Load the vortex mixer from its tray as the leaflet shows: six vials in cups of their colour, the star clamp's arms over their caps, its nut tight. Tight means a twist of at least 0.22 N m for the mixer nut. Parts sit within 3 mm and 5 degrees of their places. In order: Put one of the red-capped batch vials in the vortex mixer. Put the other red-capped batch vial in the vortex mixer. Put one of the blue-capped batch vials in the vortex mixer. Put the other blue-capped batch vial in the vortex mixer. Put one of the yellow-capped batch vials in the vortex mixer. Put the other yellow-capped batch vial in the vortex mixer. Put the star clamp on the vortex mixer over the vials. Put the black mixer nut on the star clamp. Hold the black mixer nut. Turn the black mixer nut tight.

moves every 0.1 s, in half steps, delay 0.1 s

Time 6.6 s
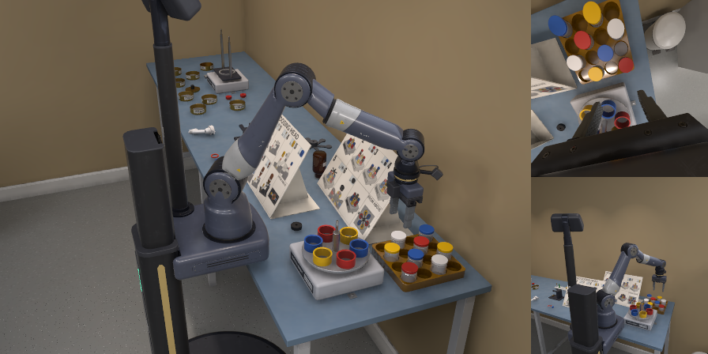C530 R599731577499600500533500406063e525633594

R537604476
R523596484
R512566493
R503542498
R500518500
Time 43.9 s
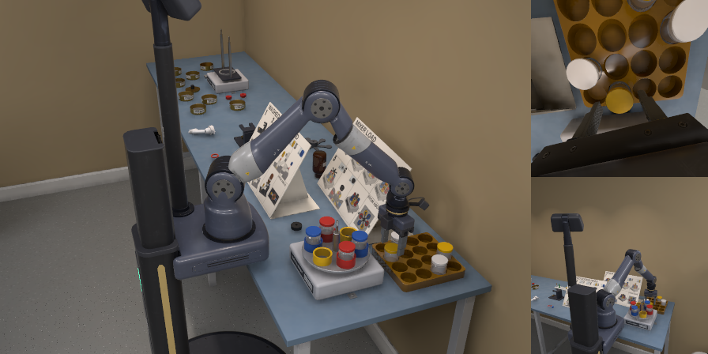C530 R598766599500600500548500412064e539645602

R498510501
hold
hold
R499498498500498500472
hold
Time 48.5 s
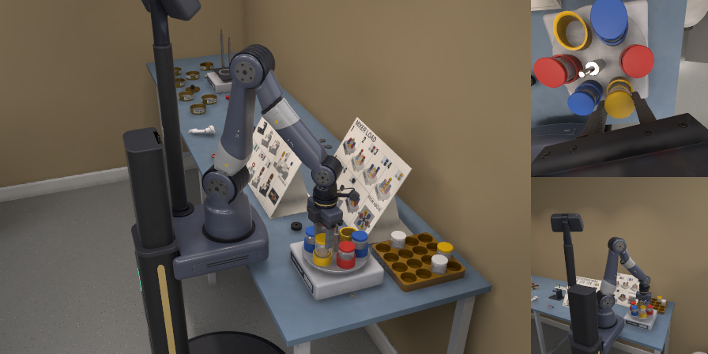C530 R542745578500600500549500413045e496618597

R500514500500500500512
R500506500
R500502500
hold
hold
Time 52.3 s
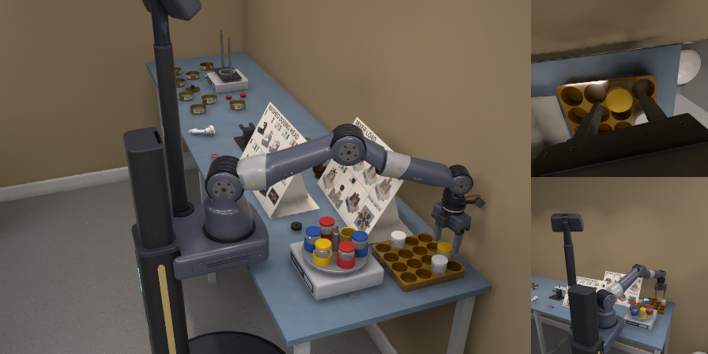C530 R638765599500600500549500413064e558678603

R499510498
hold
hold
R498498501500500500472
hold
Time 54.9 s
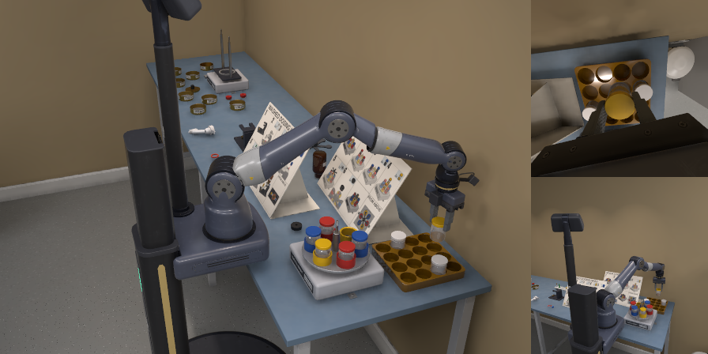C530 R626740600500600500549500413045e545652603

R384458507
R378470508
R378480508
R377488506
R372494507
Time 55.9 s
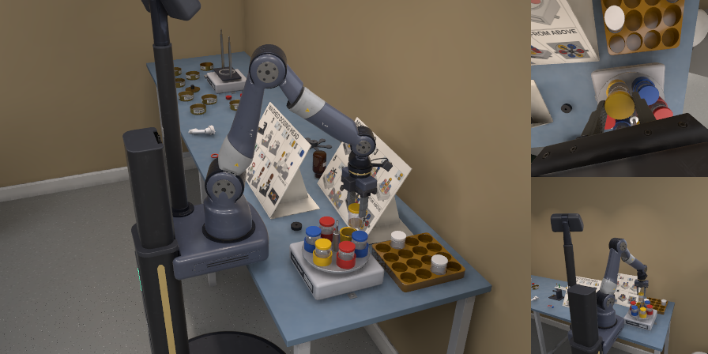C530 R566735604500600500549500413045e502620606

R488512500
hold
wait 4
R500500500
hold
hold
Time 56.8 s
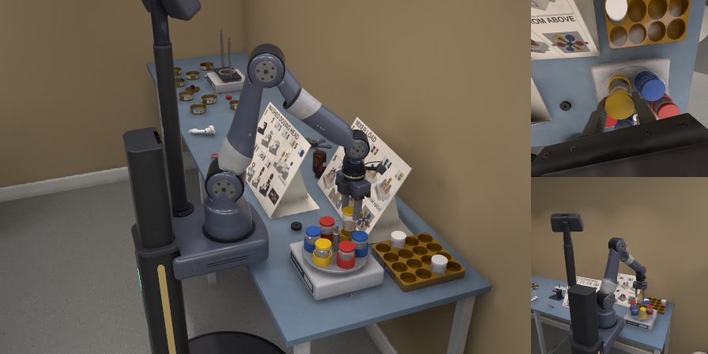C530 R565736604500600500549500413045e503620606

hold
R500508500
R499516503
R498526501
R500534500
R500536500
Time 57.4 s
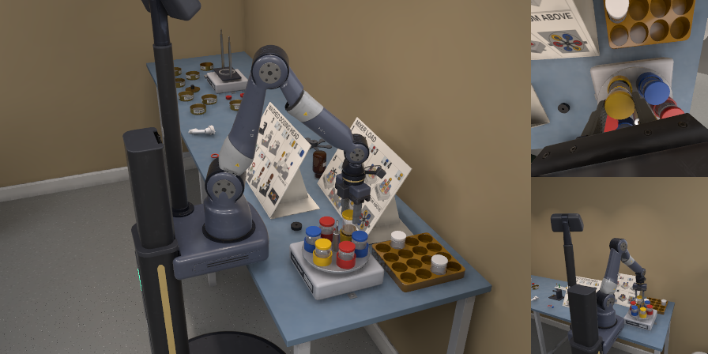C530 R565742604500600500549500413045e507622606

R500532500
R499524498
R499514498500500500512
R497506499
hold
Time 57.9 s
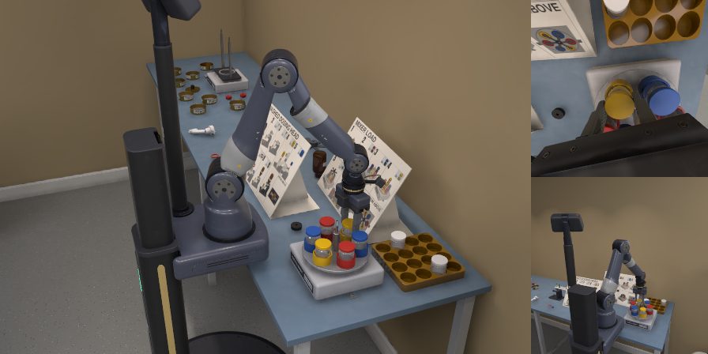C530 R565748604500600500549500413055e511624606

R500500500
hold
hold
hold
R497488499
R497474499
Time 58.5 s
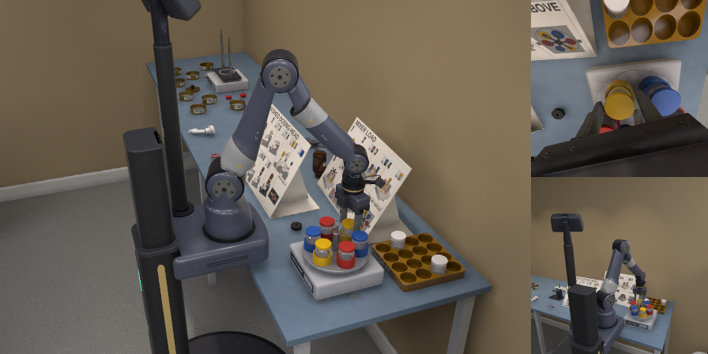C530 R565747605499600500549500413057e510623606

R499450498
R500430500
R500412500
R500404500
R499400498
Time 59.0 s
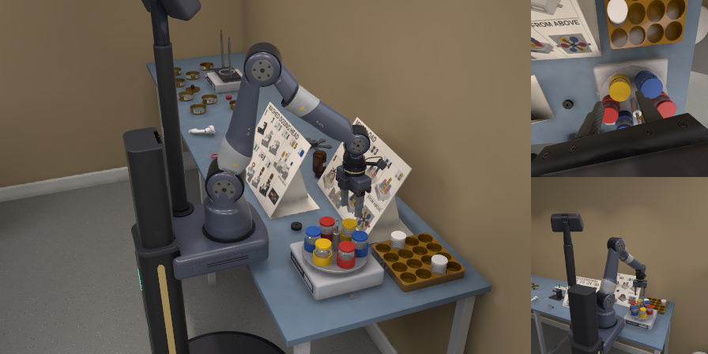C530 R565724605500600500549500413057e497618606

R499402498500500500500
R499410498
R500422500
R500448500
R500466500
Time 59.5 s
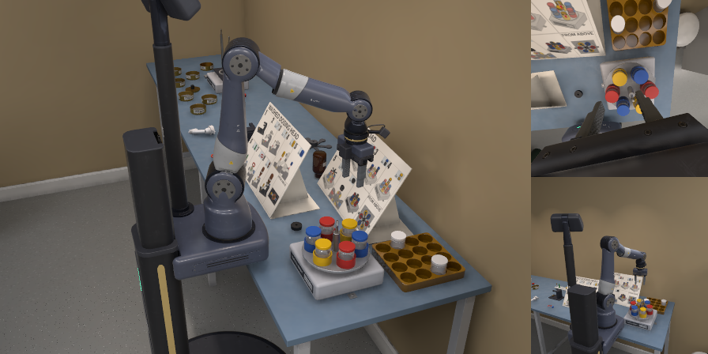C530 R565705605500600500549500413057e485616606

hold
R499498498
R499500498
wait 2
B500506500
B500515500
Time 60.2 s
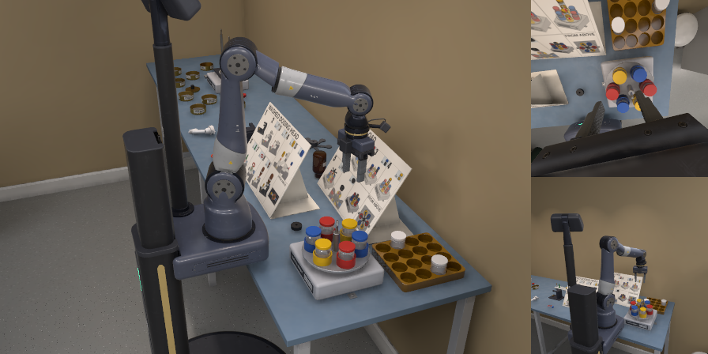C530 R565703604500600500549500413057e485615607

B501526499
B502536499
B502544499
B501552499
B502559499
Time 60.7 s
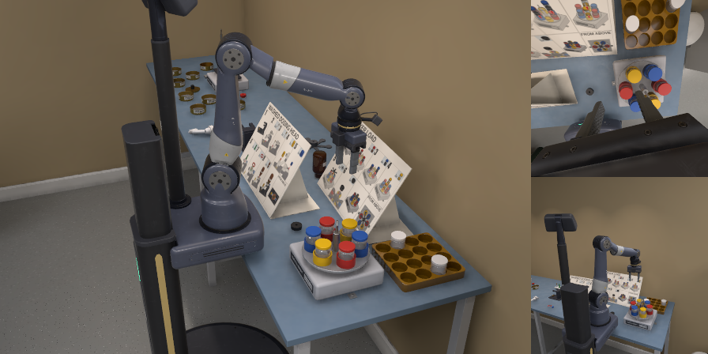C530 R559703622500600500549500413057e478615627

B502562500
B502565499
B502567499
B502566499
B502562499
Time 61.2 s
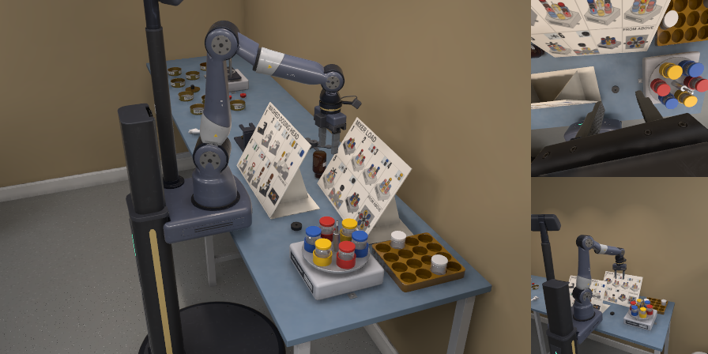C530 R549703655500600500548500412057e468615661

B502558499
B502550499
B502545499
B501534500
B501524500
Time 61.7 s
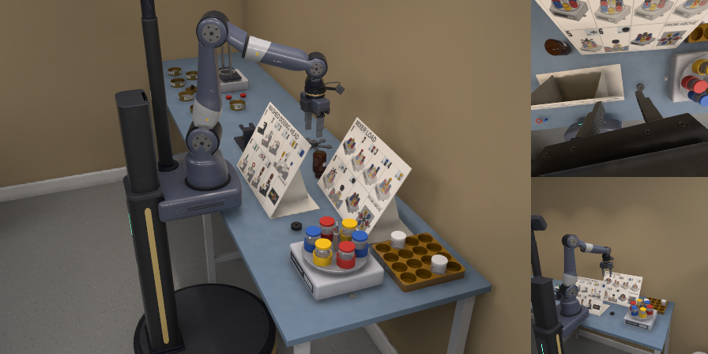C530 R540703684500600500548500412057e460615686

B500514500
hold
hold
hold
hold
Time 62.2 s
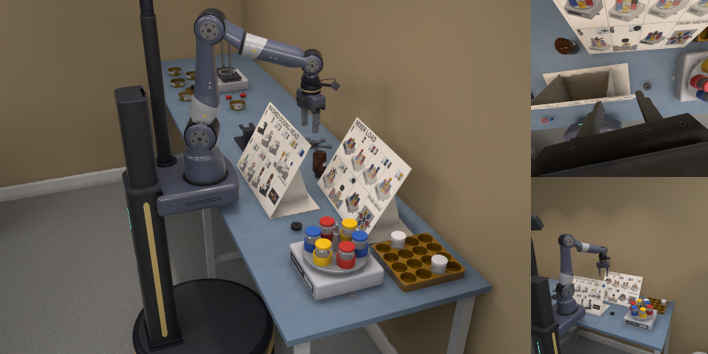C530 R539703687500600500548500412057e459615690

R501506513
R503514529
R506524554
R508536578
R511544595
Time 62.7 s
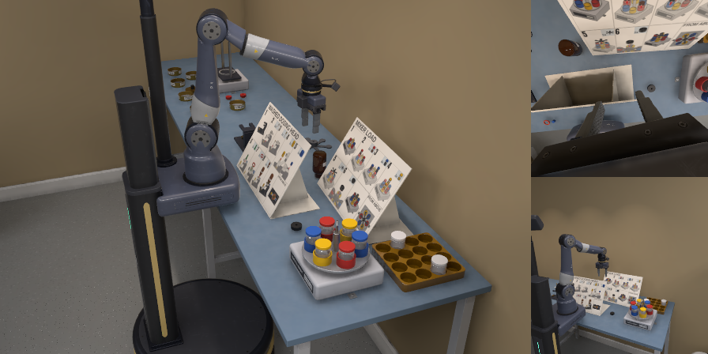C530 R540707696500600500548500412057e463616692

R512548606
R513548610
R514550612
R513550608
R514550612
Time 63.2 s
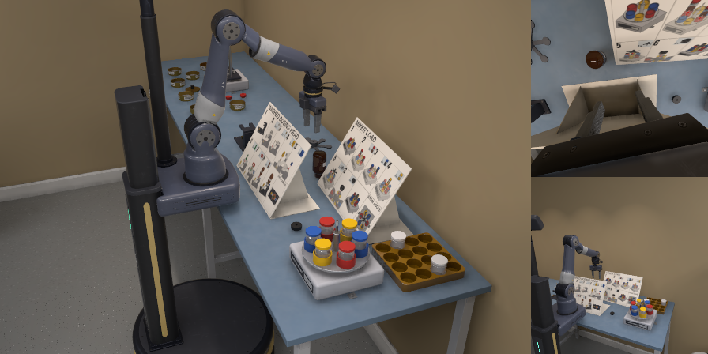C530 R544721726500600499548500412057e476621702

R514548612
R514550612
R514550612
R514550612500500500500
R513550608
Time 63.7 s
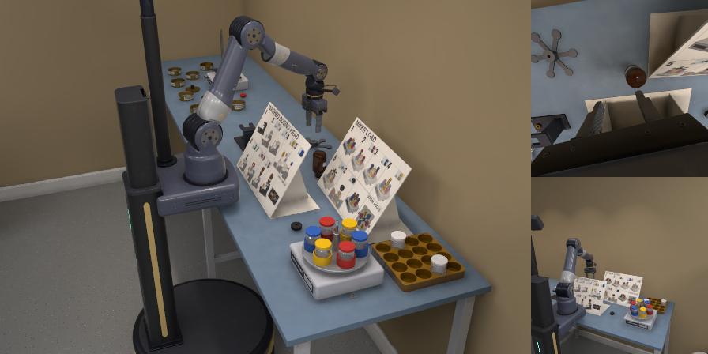C530 R547735757500600499548500412057e489631720

R513552610
R514554609
R514556609
R514558605
R513562603
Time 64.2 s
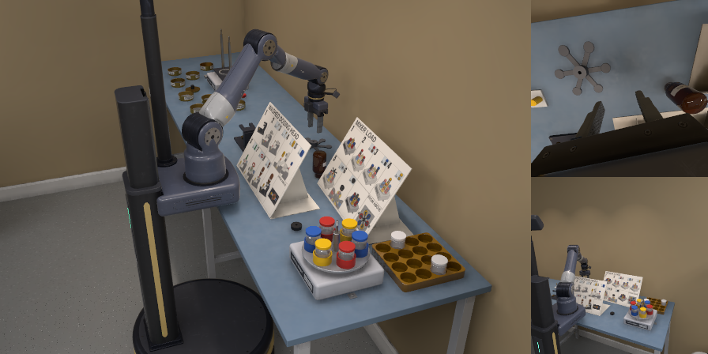C530 R551752790499600499548499412057e498650740

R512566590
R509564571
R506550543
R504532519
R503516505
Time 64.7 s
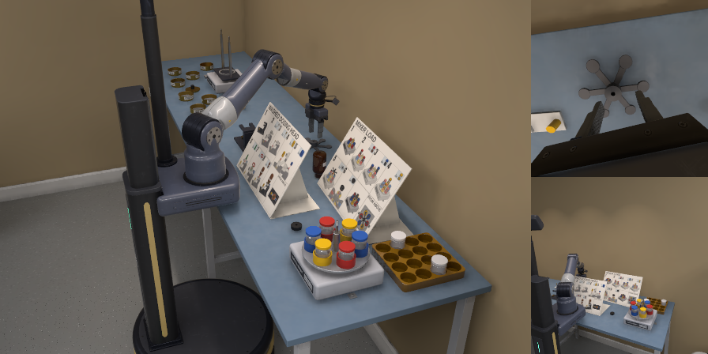C530 R553766806499600499548500412057e503669751

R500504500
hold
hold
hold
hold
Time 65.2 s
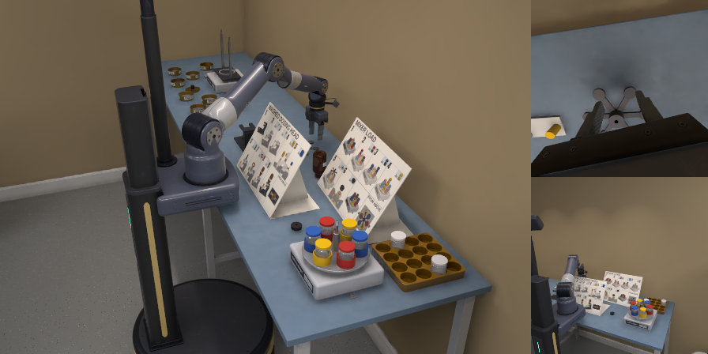C530 R553768807500600500548500412057e503670751

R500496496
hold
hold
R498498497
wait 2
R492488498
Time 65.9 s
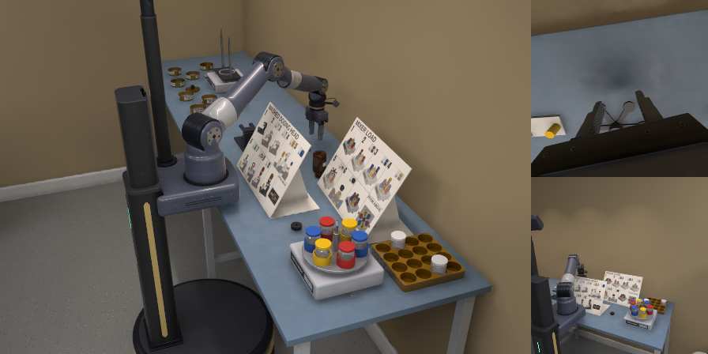C530 R553768807500600500548500412057e503669751

R479476496
R448476490502502499500
R419484487502504499500
R406498485500504500500
R409508486498504501500
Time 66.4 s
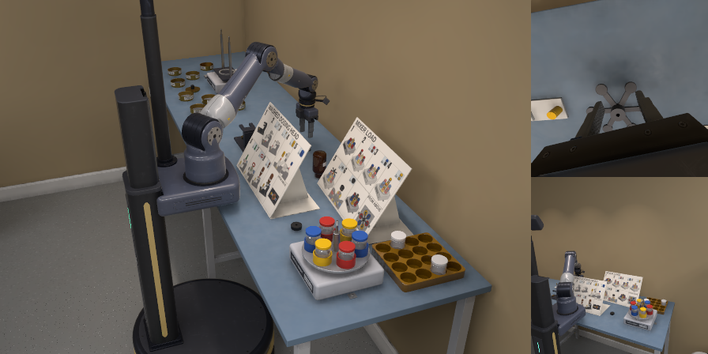C530 R535765804500600500546500411057e494656750

R437514488
R464516493
R486510496500500500500
R496502498
hold
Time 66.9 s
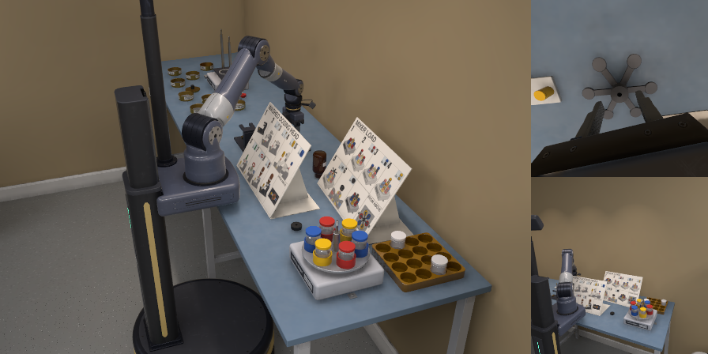C530 R528767803500600500545500411057e490654751

hold
R499508498
R499520498
R499534498
R499542498
R501534497
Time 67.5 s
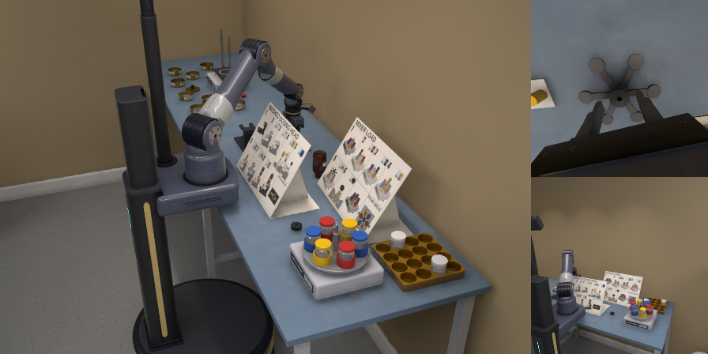C530 R528776803500600499545500411057e492658753

R501520497
R499508498
hold
R499498498
R499498498500500500469
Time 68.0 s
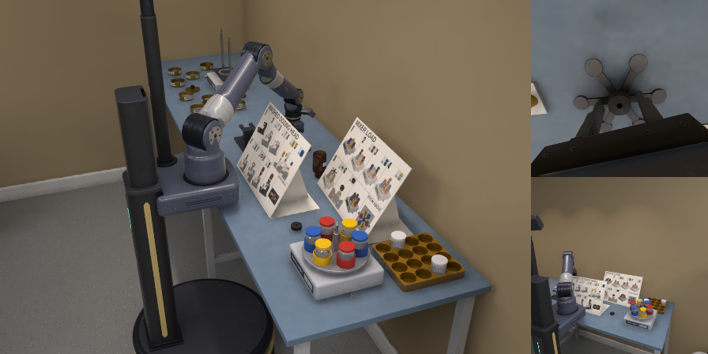C530 R528778803500600500545500411057e492660754

hold
hold
hold
hold
hold
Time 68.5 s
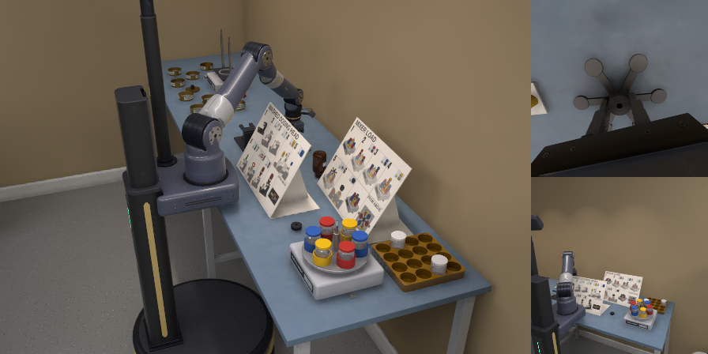C530 R528778803500600500545500411034e492660754

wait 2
R500484496
R500462496
R500430496
R500400496
R498382489
R500374484
